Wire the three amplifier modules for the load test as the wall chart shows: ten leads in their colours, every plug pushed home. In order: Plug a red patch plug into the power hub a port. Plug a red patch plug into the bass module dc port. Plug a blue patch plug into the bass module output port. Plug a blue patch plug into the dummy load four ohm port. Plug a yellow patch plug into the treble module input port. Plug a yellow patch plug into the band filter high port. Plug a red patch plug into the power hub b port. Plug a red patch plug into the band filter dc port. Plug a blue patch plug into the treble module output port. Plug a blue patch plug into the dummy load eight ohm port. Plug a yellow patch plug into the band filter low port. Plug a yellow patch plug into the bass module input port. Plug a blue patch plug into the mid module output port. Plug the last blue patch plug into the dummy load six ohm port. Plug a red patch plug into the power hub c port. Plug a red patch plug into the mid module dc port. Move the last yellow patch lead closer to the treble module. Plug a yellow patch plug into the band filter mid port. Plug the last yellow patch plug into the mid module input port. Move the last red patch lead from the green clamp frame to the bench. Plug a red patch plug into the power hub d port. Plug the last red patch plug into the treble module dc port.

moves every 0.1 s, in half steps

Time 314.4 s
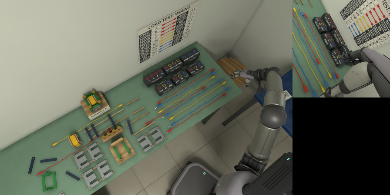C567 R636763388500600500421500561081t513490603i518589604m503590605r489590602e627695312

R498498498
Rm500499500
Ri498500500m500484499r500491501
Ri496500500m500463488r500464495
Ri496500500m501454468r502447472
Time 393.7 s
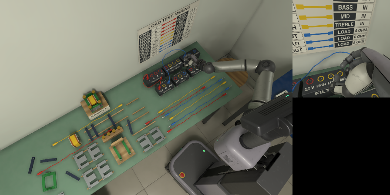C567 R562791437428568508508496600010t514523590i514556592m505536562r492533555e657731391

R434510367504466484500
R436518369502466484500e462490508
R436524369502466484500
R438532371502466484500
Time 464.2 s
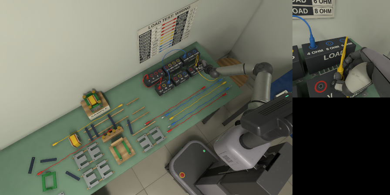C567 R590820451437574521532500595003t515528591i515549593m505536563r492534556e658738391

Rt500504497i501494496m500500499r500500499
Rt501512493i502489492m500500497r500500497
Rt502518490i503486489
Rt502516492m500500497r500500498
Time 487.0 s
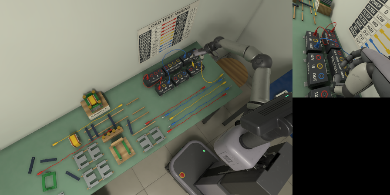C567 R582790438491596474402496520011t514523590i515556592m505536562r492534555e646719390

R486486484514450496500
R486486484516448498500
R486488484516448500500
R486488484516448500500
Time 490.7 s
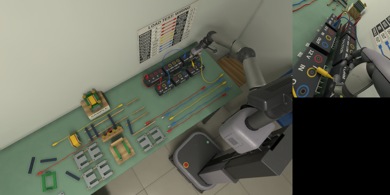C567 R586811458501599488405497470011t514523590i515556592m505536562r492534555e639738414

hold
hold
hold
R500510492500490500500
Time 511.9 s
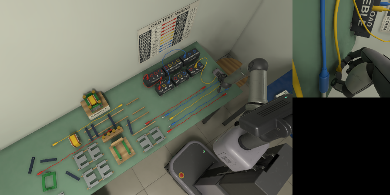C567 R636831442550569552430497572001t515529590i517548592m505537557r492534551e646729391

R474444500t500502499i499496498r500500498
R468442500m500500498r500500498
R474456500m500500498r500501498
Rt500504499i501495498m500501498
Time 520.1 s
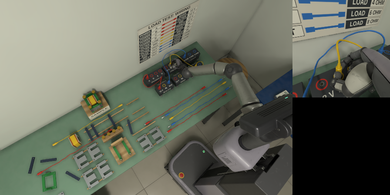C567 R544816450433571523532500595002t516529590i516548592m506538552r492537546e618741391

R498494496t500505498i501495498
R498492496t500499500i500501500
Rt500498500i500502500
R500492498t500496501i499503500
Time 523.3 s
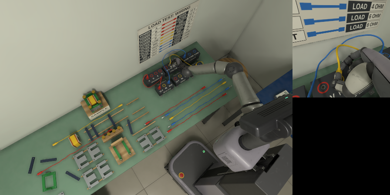C567 R543813450433571523532500595002t515528590i516547591m506538553r492536547e619739391

R502520500
R496522502
R492522500
R494522498
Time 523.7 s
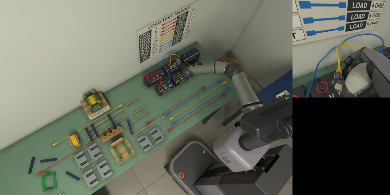C567 R544814450433570523532500595002t516528590i516547591m506538552r492536547e618740391

R494522496
hold
hold
R496520494
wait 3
R496506496t500513493i502487492
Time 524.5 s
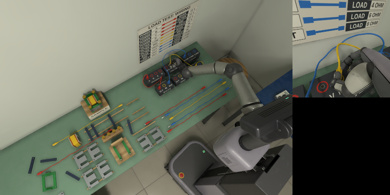C567 R544814450433570523532500595002t516528590i516548591m506538552r492536547e618740391

R496496496t500505498i501495498
R496492496t500499500i500501500
R494490496t500498500i500502500
R496490496t500496501i499503500e508502502
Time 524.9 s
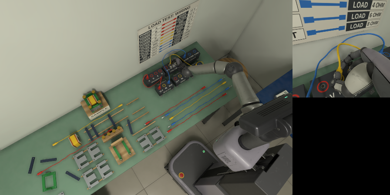C567 R543814450433571522532500595004t516527589i516549591m506538552r492536547e618739391

R500488496500500500500t500497500e508498502
R514480492t500499500
R528466488i500501500
R532444488t499500500i499502500m500499503r500499503
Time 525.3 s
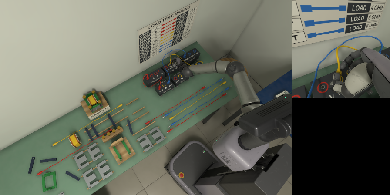C567 R544811449433571522532501595007t516525590i515551591m506538552r492536547e621737392

R530422488500500498500m500500505r500499504
R528398484502496492500i500502500m500500505r500499504
R530388478502492484500t499498501i500503500m500500505r500499505
R542406465504488472500m500500504r500499504
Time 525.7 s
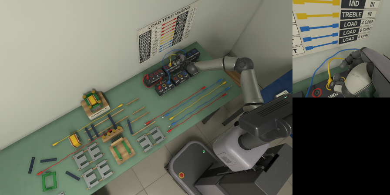C567 R549800448435572522531499595008t516525590i515553591m506537558r492535551e629727391

R551436457505484462500m500499504e548430481
R557466451505482456500
R559486449505480452500r500500501
R559498447505478450500
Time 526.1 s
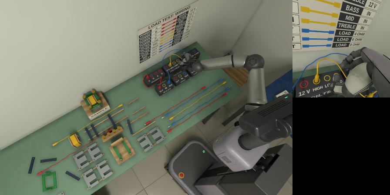C567 R558791441450584519521490597010t515523591i515556591m506536562r492534555e635716389

R559502447507478450500
R557506445507478450500
R557510447507478450500
R557516449505480450500
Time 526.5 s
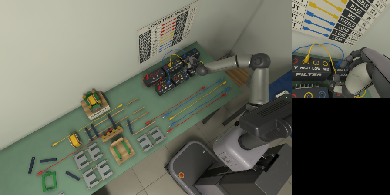C567 R568792433472594518505482598011t515523591i515556591m506536562r492534555e638710386

R555520449505480450500
R553524451507480450500
R553528451507478450500e484480488
R551532451507478450500e478488492
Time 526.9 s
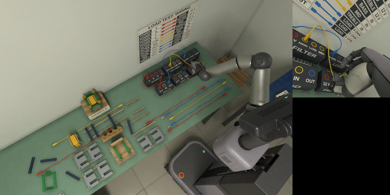C567 R577795427492598520491479597011t515523591i515556591m506536562r492534555e636705383

R551536451505478450500e468490492
R549540453505478450500e458494495
R545546453505480450500e448500497
R543550455507480450500
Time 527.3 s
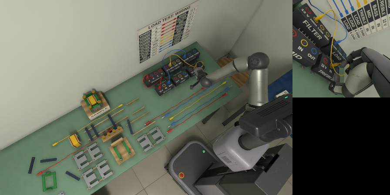C567 R587802419519595525472481594011t515523591i515556591m506536562r492534555e631704382

R541554459507480452500
R539556461507478452500
R538560464507478452500
R534564464505478450500
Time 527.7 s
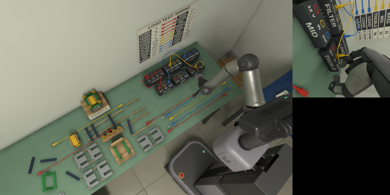C567 R593809414537588531459485590011t515523591i515556591m506536562r492534555e620708382

R532566466505480452500
R526562472505482456500
R522556476505484462500
R514538484504488474500
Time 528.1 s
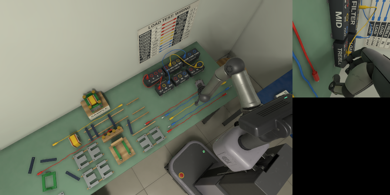C567 R599820409555573540446495584011t515523591i515556591m506536562r492534555e607716382

hold
hold
hold
hold
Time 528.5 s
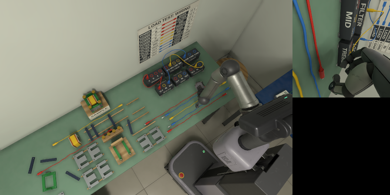C567 R600822408558569542443498582011t515523591i515556591m506536562r492534555e604719382

R508510502506500504500
R518520508512500508500
R526530512518500512500
R526534516520500514500
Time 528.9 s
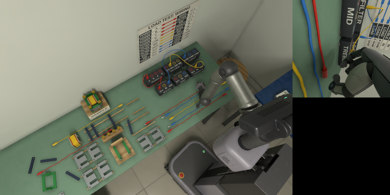C567 R602826410556569546444490582011t515523591i515556591m506536562r492534555e604723383

R522536512516500510500
R516534508510500508500e502548512
R508530502506500504500e502538510
R504524500
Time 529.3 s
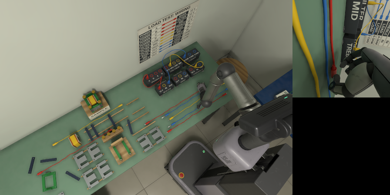C567 R605831412553568550444483581011t515523591i515556591m506536562r492534555e604730385

R504516494
R506508488
R508502484494500496500
R510502482488500492500
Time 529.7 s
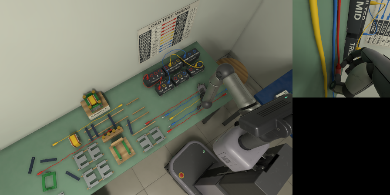C567 R605832411553568550444483581009t514525590i515556591m506536562r492534555e604733385

R508504488484500488500
R504506492482500488500t501497501
R502508496484500490500
R502508496488500492500
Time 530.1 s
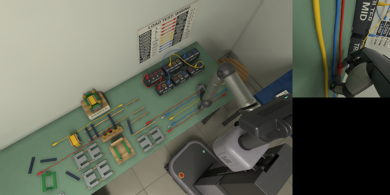C567 R606833410557569544444493582009t514525590i515556591m506536562r492534555e604730385

Rt501496501i500499500
Rt502496502
Rt502495503
Rt502499502i500496500
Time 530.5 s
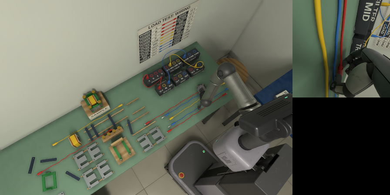C567 R606833409558569542444497583009t513525589i515555591m506536562r492534555e604730385

Rt502501502
Rt502502501i501495500
Rt502502501i501495500
Ri501495500
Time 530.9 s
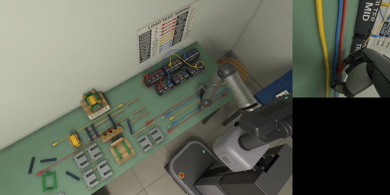C567 R607833409558569542444497583003t513528590i515550592m506536562r492534555e604730385

Rt501502501i500495500
R500504500t502498501i500499500
Rt502503499i501495498m500500499r500500499
Rt502507497i501492496m500500497r500500497
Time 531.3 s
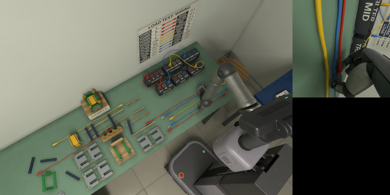C567 R606833409558569542444497583003t513527590i515548592m506536562r492534555e604730385

Rt502509496i502490494
R500502498t502509496i502491495m500500497r500500498
R500496498m500500497r500500498
R502488500r500500498
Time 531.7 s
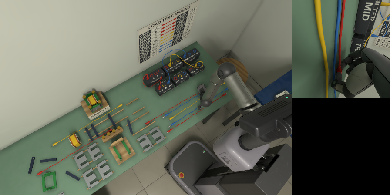C567 R607833409558569542444497583001t514528590i516548591m506536557r492534552e604730385

R510478506i501490495m500500497r500500498
R518468514t502508497i501492496r500500498
R530466520t501505498i501494497m500500497r500500498
R540468527t501504499i501495498r500501498
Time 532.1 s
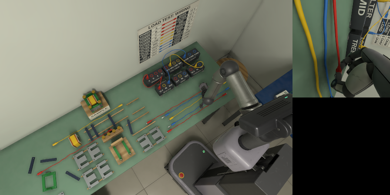C567 R610829411558569542444497582002t514528590i516547592m506537554r492534549e606726385

R550468535m500501499
R559468541m500501499
R559468541r500501499e552466505
R554472537
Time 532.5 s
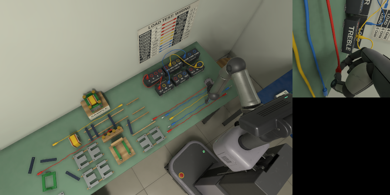C567 R618825418558569542443497582002t514528590i516547592m506537553r492535548e613720386

R536480526
R520488512
hold
hold
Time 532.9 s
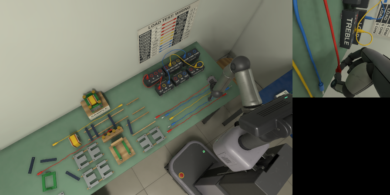C567 R622823421558569542444497582002t514528590i516547592m506537553r492536547e617718386

hold
R486486500500504506500t501506498i501495497
R468472502498506516500t501508496i501493495
R448454505496510526500i501492495
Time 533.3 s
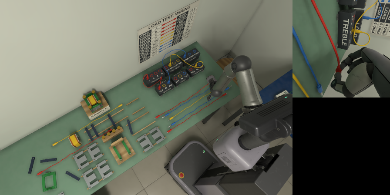C567 R620821421557571541445496583002t514528590i516547592m506537553r492536547e618716386

R434440505494514534500t501509496i502491495
R422430507495518540500
R414426507495520542500
R408426507495520544500e538448476
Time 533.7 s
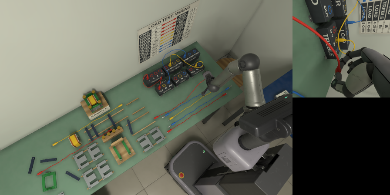C567 R607811422543584534455488589001t514528590i518547592m506537553r492536547e622706382

R406430507495520546500e536458480
R402434507495518548500
R402442509495518548500
R398448509495520548500
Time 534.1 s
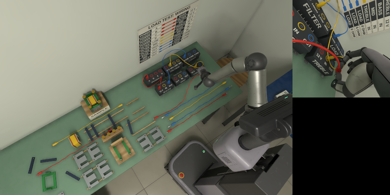C567 R594803423527592528467482593001t514528590i519547592m506537553r492536547e627701379

R396456509493520548500t502510495i499490494
R392462507493520546500t502512494i499489493
R392470507493520546500t503514493i501487492
R388478507495520546500t503516492i502485490
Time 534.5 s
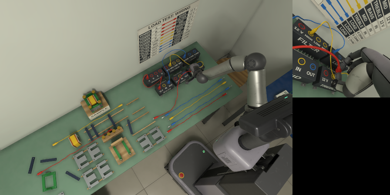C567 R574796424503598521484479597002t514528591i515547592m506537553r492536547e626701379

R386484508495520548500t504517490i503484488
R384490508495520548500t504518489i504483488
R384492508495520548500
R384494508495518548500
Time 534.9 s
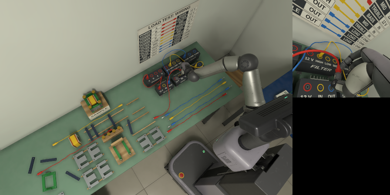C567 R558795425483597519498480598002t514528591i515547592m506537553r492536547e620706381

R384496508495520548500
R384496508495520548500
R384496506495520548500
R384496506495520546500
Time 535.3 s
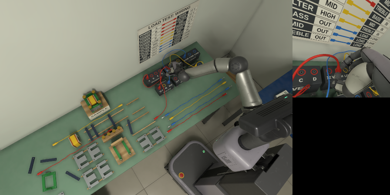C567 R537794427459589519515486598002t514528591i515547592m506537553r492536547e612713383

R384498506495518546500
R384506506495518548500
R386516506495518546500
R406538503495516540500
